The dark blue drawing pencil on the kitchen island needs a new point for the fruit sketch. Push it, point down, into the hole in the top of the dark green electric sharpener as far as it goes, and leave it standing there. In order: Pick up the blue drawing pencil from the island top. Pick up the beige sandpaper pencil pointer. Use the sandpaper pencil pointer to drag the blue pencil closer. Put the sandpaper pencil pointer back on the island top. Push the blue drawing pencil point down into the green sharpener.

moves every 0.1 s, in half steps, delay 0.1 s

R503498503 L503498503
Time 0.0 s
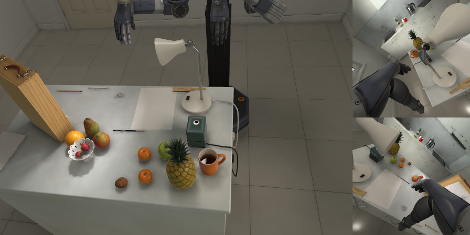C550 R420681538500600500486500401096t515488623i521606624m504606625r487607622l472604602e404684615 L520676512500600500514500599096t515512623i521394624m504394625r487393622l472396602e587670538

Rm500498500
Ri498500500m500481499r500489501l500498501
Ri496500500m500456485r500458494l502476507
Ri495500500m502445462r502437467l506446496
Rm502459456r503449447l507439468 L503500503
Ri498500500m502482469r502477457l505461455
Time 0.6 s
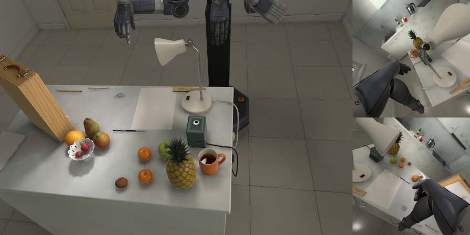C550 R420681538500600500486500401076t515488623i517605624m505553599r488550603l476563606e404684615 L520676512500600500514500599096t515512623i521394624m504394625r487393622l472396602e587670538

Rl501489465
Rm500499494r500500496l500501484
Rt500501500i500499500m500500495r500500495
R500512484500502500500t500509501i500491501l501500497
R497530461500504500500t500513501i500489501
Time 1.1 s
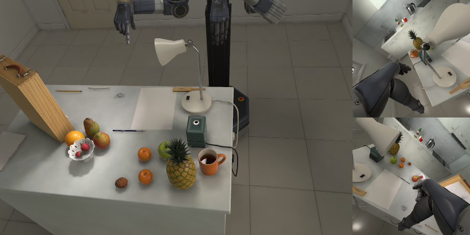C550 R420681538500600500485500401070t515489623i516604624m506544575r490540568l478539561e404684615 L520676512500600500514500599096t515512623i521394624m504394625r487393622l472396602e587670538

R493548438501508498500t500514499i499485495
R490560426505510497500t500512493i500486489
R490568420507512492500t500513486i501486483e509516450
R490568420505512491500t500511485i501489488
R490568423505514488500t501512489i501490494
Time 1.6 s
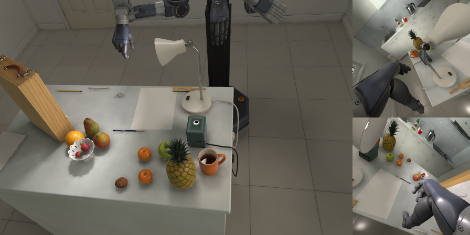C550 R417697519505600505477506403035t515511614i516579611m506544574r490540566l479539560e405689605 L520676512500600500514500599096t515512623i521394624m504394625r487393622l472396602e587670538

R489570424505516488500t501512495i501490499
R487570423503516487500t501509498i500494500
R487570423503518484500t501503499i501496500e524522447
R487572423502518486500
R487570423498520487500
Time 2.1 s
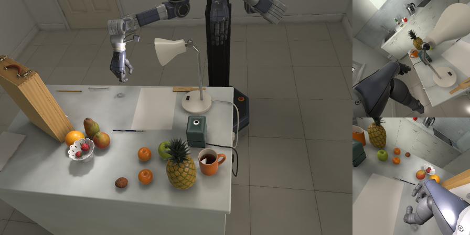C550 R414717497520598508464515408017t517524607i517569608m506544574r490540566l479539560e410696590 L520676512500600500514500599096t515512623i521394624m504394625r487393622l472396602e587670538

R490568423492520491500t500502500
R489568424490522494500t499500500i500498499
R490570426487522497500t500504499i501494498m500500498r500501498l500501498
R490570426484522500500t500500499i500498499m501500500r500501500l500500499
R492570427482522503500t500505499i500497499m500500499r500501498l500500498e537524458
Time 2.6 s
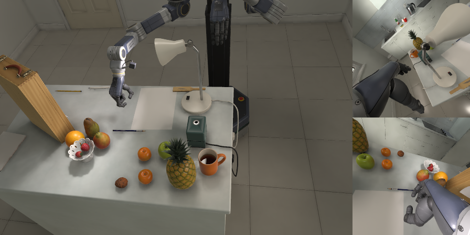C550 R410736475527596496448511415014t517526606i518564607m506544573r490540565l479539559e418703577 L520676512500600500514500599096t515512623i521394624m504394625r487393622l472396602e587670538

R493572428481522507500t500500501i499504501m500500501r500500501l500500501e540524463
R493572438482518508500i499503501e543524463
R496570452485514508500m500500501
R498556469488512508500
R500542484
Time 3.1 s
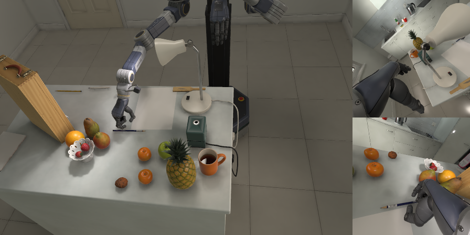C550 R407758457519596478435496425014t517526607i517567608m506543574r490540566l478539560e430711566 L520676512500600500514500599096t515512623i521394624m504394625r487393622l472396602e587670538

R501524496496502502500
R502508501
R500498503499502502500
hold
hold
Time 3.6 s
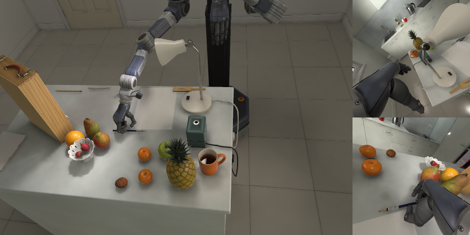C550 R407761456518596476433494426014t517526607i517567608m506543574r490540566l478539560e432712565 L520676512500600500514500599096t515512623i521394624m504394625r487393622l472396602e587670538

hold
hold
R503498505
R505496507
R505496507
hold
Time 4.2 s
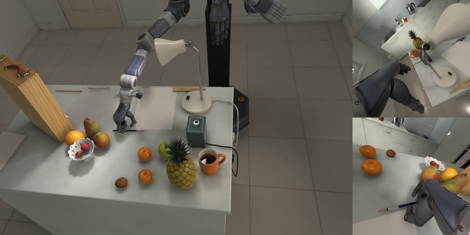C550 R407761456518596476433494426014t517526607i517567608m506543574r490540566l478539560e431713566 L520676512500600500514500599096t515512623i521394624m504394625r487393622l472396602e587670538

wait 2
R505500504
R502506504
R502508504
R502508504
R502508504
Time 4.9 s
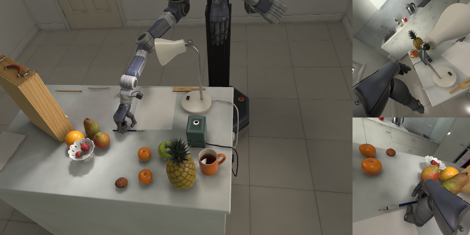C550 R407763456518596476433494426014t517526607i517567608m506543574r490540566l478539560e431714566 L520676512500600500514500599096t515512623i521394624m504394625r487393622l472396602e587670538

R502508504
R503508503
R503508503
R503506503
R502506504
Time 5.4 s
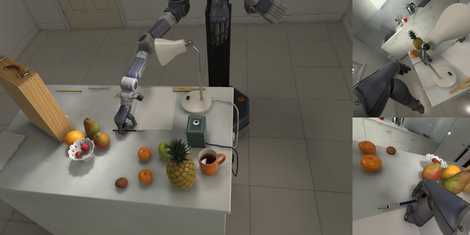C550 R407765456518596476433494426014t517526607i517567608m506543574r490540566l478539560e432715566 L520676512500600500514500599096t515512623i521394624m504394625r487393622l472396602e587670538

R502510504
R503498503
hold
R502498501
hold
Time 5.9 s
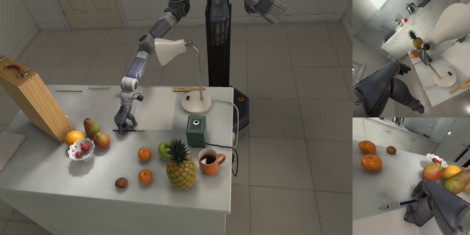C550 R407766456518596476433494426014t517526606i517567608m506543574r490540566l478539560e433715565 L520676512500600500514500599096t515512623i521394624m504394625r487393622l472396602e587670538

hold
hold
Rt500503500i500497500
Rt501505500i501495500
Rt500505500
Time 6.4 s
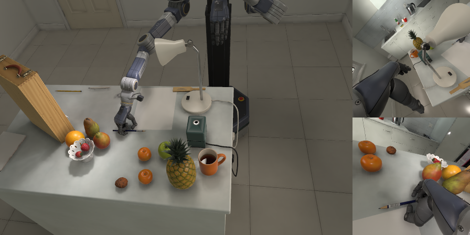C550 R407766456518596476433494426012t517527606i517566608m506543574r490540566l478539560e432715565 L520676512500600500514500599096t515512623i521394624m504394625r487393622l472396602e587670538

R502498504t500503500i501495500
Ri500495500
Rt500501500i500495500
Rt500502500i500495500
Rt500503500i501495500
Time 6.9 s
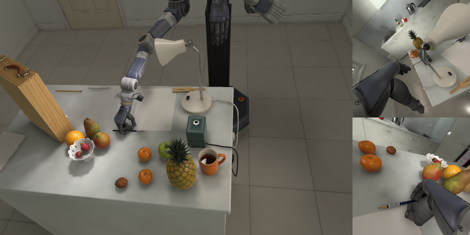C550 R407766456518596476433494426004t518532606i518558608m506543574r490540566l478539560e432715566 L520676512500600500514500599096t515512623i521394624m504394625r487393622l472396602e587670538

Rt500504500i501495500
Rt500499500i500499499
Rt501504498i501495497m500500499r500500499l501500499
Rt501509495i502491494m500500497r500500497l501500497
Rt501512494i502489493
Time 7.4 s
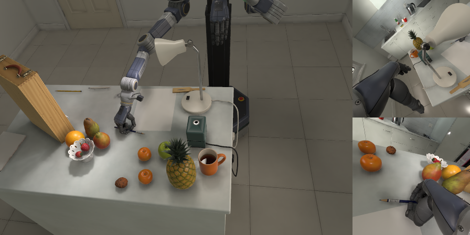C550 R407766456518596476433494426000t518535606i519554607m506543573r490540566l479539559e432715566 L520676512500600500514500599096t515512623i521394624m504394625r487393622l472396602e587670538

Rt501511494m500500497r500500497l501500497
Rt501512494i501489494m500500497r500500497l501500498
Rm500500497l500500498
Rm500500497r500500497l500500498
Rm500500497l500500498
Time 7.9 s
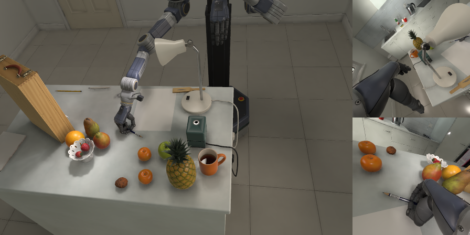C550 R407765456518596476433494426000t517536606i519554608m506544568r490540561l479540555e432715566 L520676512500600500514500599096t515512623i521394624m504394625r487393622l472396602e587670538

R502502504i503488492m500500497r500501497l500501498
R502506504
R502508504m500500497r500501498l500501498
hold
R503498505500498500500m500501498r500501498
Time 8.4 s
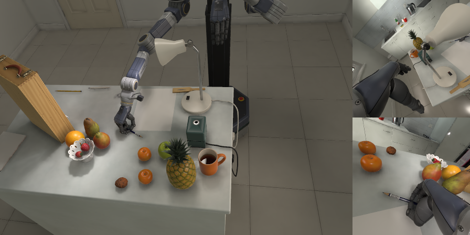C550 R407766456518595476433493426000t517536606i519553608m506544564r490541558l478541552e433715565 L520676513500600500514500599096t515512623i521394624m504394625r487393622l472396602e587670538

R505488504499498502500
R506478502497496503500
R510472504498494506500t502512493m500501500r499501499l500501499
R513472503496492510500
R517472502494488513500
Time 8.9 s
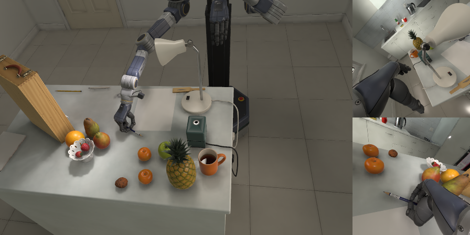C550 R408762456515596475437490423000t517536606i519553608m506545563r490542556l478541551e430715567 L520676512500600500514500599096t515512623i521394624m504394625r487393622l472396602e587670538

R521470500493484518500
R524470500491482519500
R526474501493482518500
R521480503493486515500
R514488502495492509500
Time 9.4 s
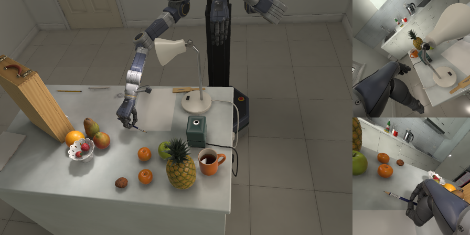C550 R413755455504595471452476416000t518536606i519553608m506545563r490542556l478542551e426715572 L520676512500600500514500599096t515512623i521394624m504394625r487393622l472396602e587670538

hold
hold
hold
R503496503
R506490502499496504500
R514478502497488513500
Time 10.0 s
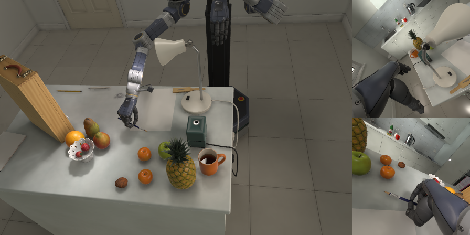C550 R414753455501595469455473415000t518536606i519553608m506545563r490542556l478542551e425716573 L520676512500600500514500599096t515512623i521394624m504394625r487393622l472396602e587670538

R526472501493482520500e491492508
R531474503490480523500
R534478506489478525500
R536480504488478526500
R537478503486478528500
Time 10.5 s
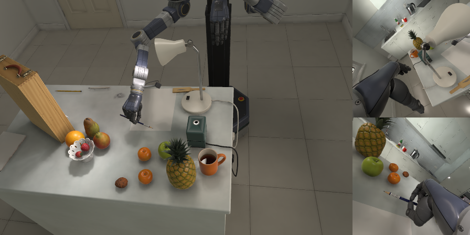C550 R421747455487591460480458412000t518536606i519553608m506545563r490542556l478542551e421716577 L520676512500600500514500599096t515512623i521394624m504394625r487393622l472396602e587670538

R539478504488480529500
R537478506488480526500
R539476504488480526500
R539476504486480528500
R540474503484482528500e499506504
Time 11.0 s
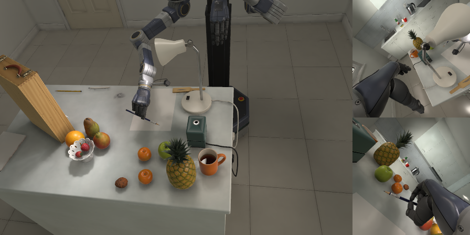C550 R431740455473579446510446416000t518536606i519553608m506545563r490542556l478542551e419718580 L520676512500600500514500599096t515512623i521394624m504394625r487393622l472396602e587670538

R541472504484482528500e500508503
R544470504484482528500
R544470504484484528500
R546468502482484527500i502489493r500501500
R548464502482484527500
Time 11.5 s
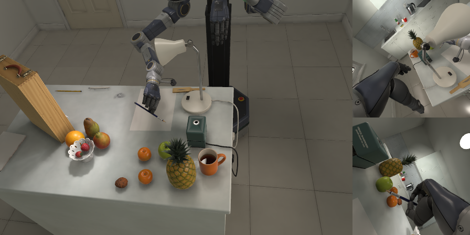C550 R441733455464563431535441428000t518536607i519553608m506545563r490542556l478542551e420721581 L520676512500600500514500599096t515512623i521394624m504394625r487393622l472396602e587670538

R551462502481486528500
R554460502479486527500
R557458501478486526500
R560456501478486526500
R567456499479486527500
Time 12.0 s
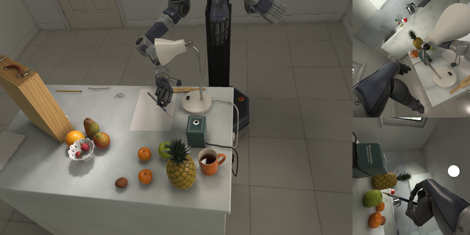C550 R455721454462539416560441445000t518536606i520553608m506545563r490543556l478542551e424728580 L520676512500600500514500599096t515512623i521394624m504394625r487393622l472396602e587670538

R569460499481484528500
R572464499484482528500
R569474496489480528500
R565484495495478527500
R558494494496478526500
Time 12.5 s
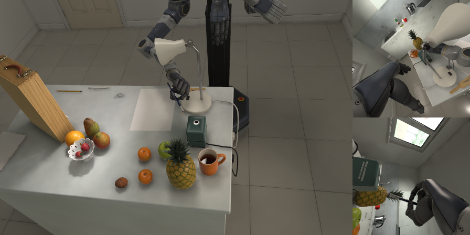C550 R476711452471516406584456467000t518536606i520553608m506545563r490543556l478542551e428725574 L520676512500600500514500599096t515512623i521394624m504394625r487393622l472396602e587670538

R548502494499482520500
R535506493501486514500
R523506491501492508500
R517506493500496506500
hold
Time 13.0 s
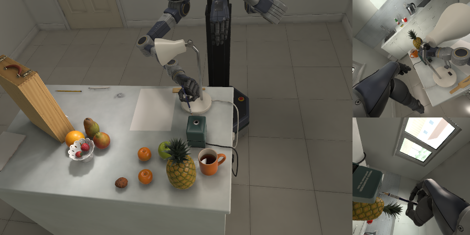C550 R485713449480513403591467476000t518536606i520553608m506545563r490543556l478542551e429721570 L520676512500600500514500599096t515512623i521394624m504394625r487393622l472396602e587670538

hold
hold
R500498503
hold
R499500502
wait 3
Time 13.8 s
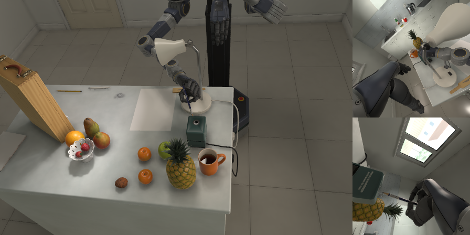C550 R485713449480513403592468477000t518536606i520553608m506545563r490543556l478542551e430721570 L520676512500600500514500599096t515512623i521394624m504394625r487393622l472396602e587670538

R503498500
R505498497498500499500
R507500492496498499500
R507504492494498498500
R505504494495500496500
R507504495495500496500
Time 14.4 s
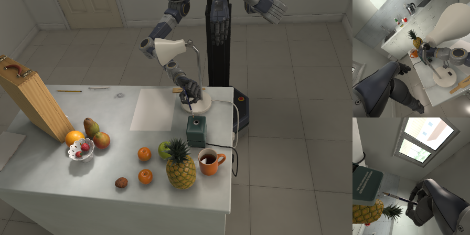C550 R486713447481511402591466478000t518536606i520553608m506545563r490543556l478542551e433725569 L520676512500600500514500599096t515512623i521394624m504394625r487393622l472396602e587670538

R507504495494500495500
R503510497492500493500t502513492i501490494
R498512499
R500512500
R500510503
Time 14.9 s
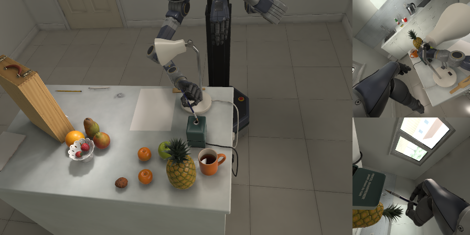C550 R486716445481507402590461480000t518536607i519553608m506545563r490543556l478542551e441736570 L520676512500600500514500599096t515512623i521394624m504394625r487393622l472396602e587670538

R500508503
R503506500
R505506497
R508506497
R507508495
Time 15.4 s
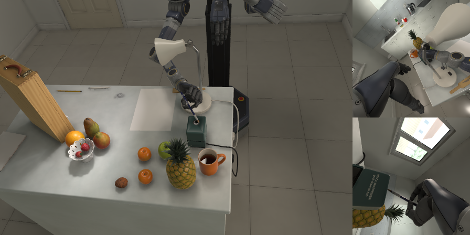C550 R487718444481507402590461480000t519536607i519553608m506545563r490543556l478542551e443738570 L520676512500600500514500599096t515512623i521394624m504394625r487393622l472396602e587670538

R507510495
R507508495
R503510497
R503510500
R504506501502500501500
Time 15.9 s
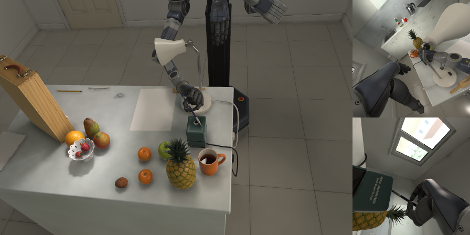C550 R488722443481507402590461480000t519536607i519553607m506545563r490543556l478542551e447740569 L520676512500600500514500599096t515512623i521394624m504394625r487393622l472396602e587670538

R503502500505502504500
R500500500505502504500
hold
hold
R500488506
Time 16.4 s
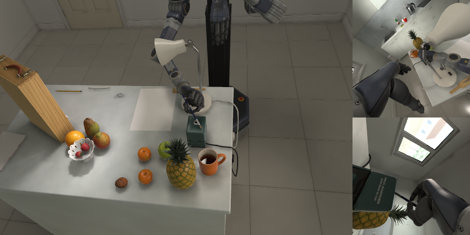C550 R488723442480509402590463478000t519535607i519552607m506545563r490543556l478542551e445738569 L520676512500600500514500599096t515512623i521394624m504394625r487393622l472396602e587670538

R499480507
R495476509497500497500t500514491i502491495
R494476510
R495476512497500497500
R494476513
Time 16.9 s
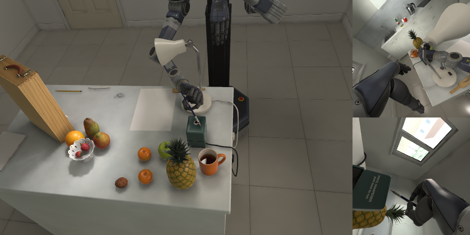C550 R488718443480508402590462479000t519535607i519552607m506545563r490543556l478542551e443736569 L520676512500600500514500599096t515512623i521394624m504394625r487393622l472396602e587670538

R492482512497500500500
R495486509
R498492506
hold
hold
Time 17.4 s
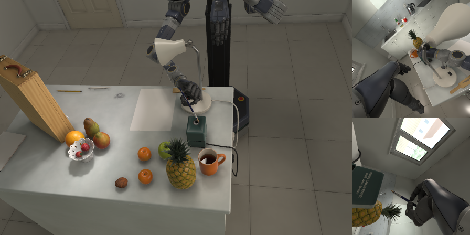C550 R486714445480507402590461479000t519535607i519552607m506545563r490543556l478542551e440734570 L520676512500600500514500599096t515512623i521394624m504394625r487393622l472396602e587670538

hold
R499496507505496504500
R497498513511492509500
R493502515515492513500
R491506513515492516500
R491508513514492515500t499514490i502491496
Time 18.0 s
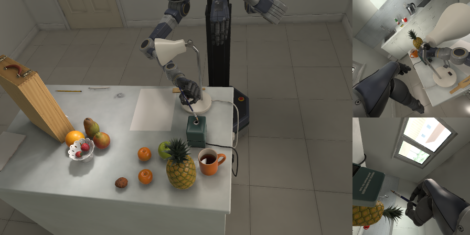C550 R485715447484512402593468481000t519535607i519552607m506545563r490543556l478542551e431723570 L520676512500600500514500599096t515512623i521394624m504394625r487393622l472396602e587670538

R492510512514492512500
R495512512509496508500
R495510509
R499506507t501512492i503489493
hold
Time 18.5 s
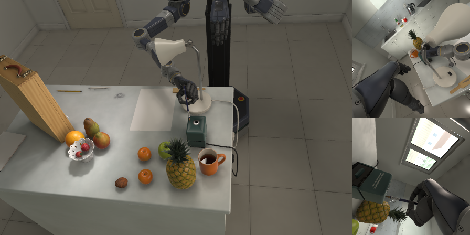C550 R483718450487520403596478483000t517537606i519554610m506545563r490543556l478542551e425709571 L520676512500600500514500599096t515512623i521394624m504394625r487393622l472396602e587670538

hold
hold
R504494501i503488491
R507488501501498498500
R508486499500498494500
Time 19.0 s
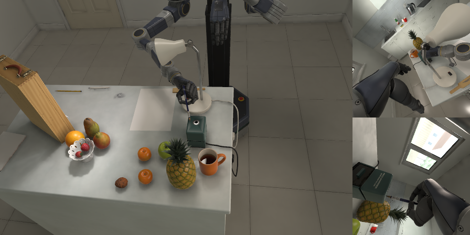C550 R483718450487520403596478483000t517537605i519554610m506545563r490543556l478542550e425709571 L520676512500600500514500599096t515512623i521394624m504394625r487393622l472396602e587670538

R508488499498496490500
R509492502499496489500
R507496501499496489500
R508500499498496487500
R506504500498496487500
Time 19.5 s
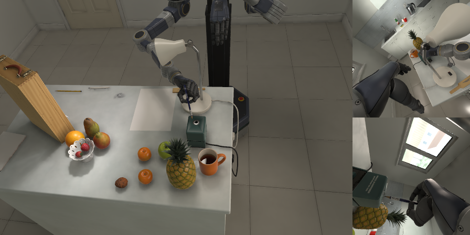C550 R485716450492520402594470486000t517537605i519554610m506545563r490543556l478542550e426713570 L520676512500600500514500599096t515512623i521394624m504394625r487393622l472396602e587670538

R504506501e516536500
R504506501500498497500t502511494i503488490e514528499
Re510512495
R503502503t502508497i503487489
hold
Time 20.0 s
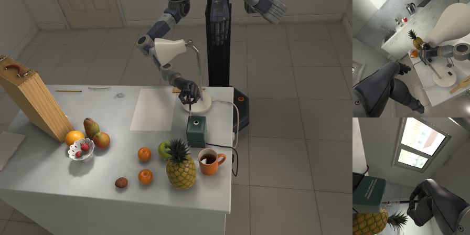C550 R486717449496520402593464489000t516539603i519554610m506545563r490543556l478542550e429720571 L520676512500600500514500599096t515512623i521394624m504394625r487393622l472396602e587670538

hold
R502494501
R503488500
R510486495t503507498
R518490492t503508498i503487490
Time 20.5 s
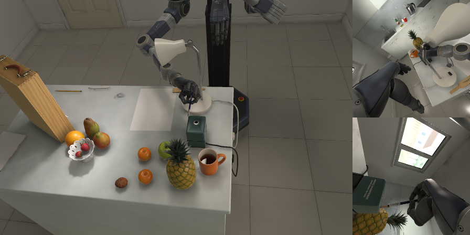C550 R487716449496520402593464489000t516540602i519554609m506545563r490543556l478542550e429719570 L520676512500600500514500599096t515512623i521394624m504394625r487393622l472396602e587670538

R523494486t502503502i502491494
R524498484t501500503i501494496
R520502489
R514504493i502493495
R507500498
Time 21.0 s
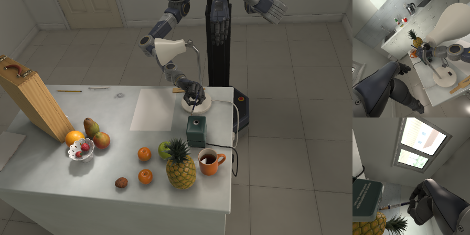C550 R492716444496520402593464489000t516542602i519553610m506545563r490543556l478542550e434719565 L520676512500600500514500599096t515512623i521394624m504394625r487393622l472396602e587670538

hold
hold
Rt501504500i500493495
Rt502505498i501492494
Rt502507497i502491493
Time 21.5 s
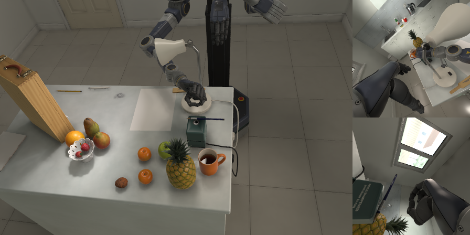C550 R493716444496520402593464489000t517541604i520551609m506545563r490543556l478542550e434719565 L520676512500600500514500599096t515512623i521394624m504394625r487393622l472396602e587670538

Rt502508497i502490493
Rt502509496i503489492
Rt502510495
Rt501505498i501494496m500501497r500501498l500501499
Rt501500500i501499498
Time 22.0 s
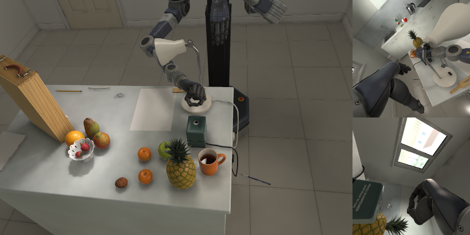C550 R493716444496520402593464489000t517541605i519550608m506545563r490543556l478542550e434719565 L520676512500600500514500599096t515512623i521394624m504394625r487393622l472396602e587670538

Rt501499500i501500499m500499501r500500501l501500501
Rm500498504r500498503l501498503
Rm500498506r500498504l501498504
Rr500499503
Rm500500503
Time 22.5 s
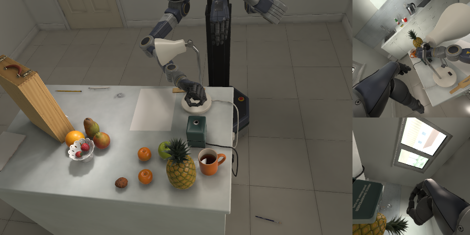C550 R493716444496520402593464489000t518540604i520552608m506544565r490542558l478541553e434719565 L520676512500600500514500599096t515512623i521394624m504394625r487393622l472396602e587670538

Rr500500501l500500501
Rm500500501
Rm500500501r500499501 L520504496
Ri500498499 L545512488e551506505
L540510490
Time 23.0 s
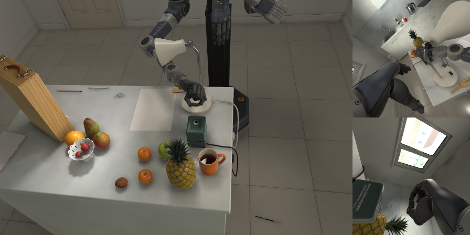C550 R492716444496520402593464489000t518540604i520552608m506544568r490541560l478541554e434719565 L522677511500600500514500599096t515512623i521394624m504394625r487393622l472396602e588671537

Rl501500501
hold
hold
L526506494e529506504
Rt500501501 L558516484e556514509
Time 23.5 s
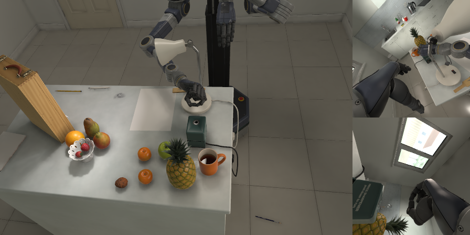C550 R493716444496520402593464489000t517540604i520551608m506544568r490541560l479541555e434719565 L526678510500600500515500599096t515512623i521394624m504394625r487393622l472396602e594671538

L581522477e567528511
Ri500498498 L590522475e572536515
L592522476e569538518
L591522478e574532527
L591520478e572528533
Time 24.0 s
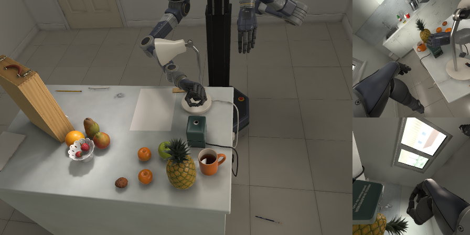C550 R493716444496520402593464489000t517540605i520551608m506544568r490541560l479541555e434719565 L552684502500600500515500599096t515512623i521394624m504394625r487393622l472396602e616680543

L592520479e563530534
L592520479e561534537
L594520480e557524541
L592518482e556514548
L588516484e544518541
